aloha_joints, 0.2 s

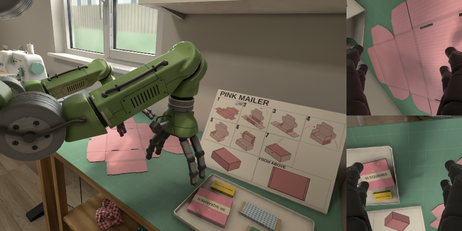R joints 23 -42 88 72 107 163 -6, 375 -322 126, 0 0 -100, 0 100 0, 126, tips 18 -74 147, 18 74 147, -18 74 147, -18 -74 147. L joints -10 -21 63 66 59 -101 -11, 532 1 92, 30 -52 -80, -46 65 -60, 126, tips 18 74 147, 18 -74 147, -18 -74 147, -18 74 147. Torso joints 638. Base. Camera 8 -584 417, 75 57 -33, 63 -77 9
[-0.172, -0.362, 1.106, 1.160, 1.035, -1.770, -0.199, 1.00, 0.018, 0.074, 0.147, 0.018, -0.074, 0.147, -0.018, -0.074, 0.147, -0.018, 0.074, 0.147, 0.400, -0.737, 1.537, 1.257, 1.860, 2.846, -0.110, 1.00, 0.018, -0.074, 0.147, 0.018, 0.074, 0.147, -0.018, 0.074, 0.147, -0.018, -0.074, 0.147, 0.638, 0.000, 0.000, 0.000]

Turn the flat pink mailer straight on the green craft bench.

[-0.162, -0.311, 1.124, 1.138, 0.943, -1.951, -0.150, 1.00, 0.018, 0.074, 0.147, 0.018, -0.074, 0.147, -0.018, -0.074, 0.147, -0.018, 0.074, 0.147, 0.400, -0.742, 1.544, 1.252, 1.873, 2.833, -0.098, 1.00, 0.018, -0.074, 0.147, 0.018, 0.074, 0.147, -0.018, 0.074, 0.147, -0.018, -0.074, 0.147, 0.638, 0.000, 0.000, 0.000]
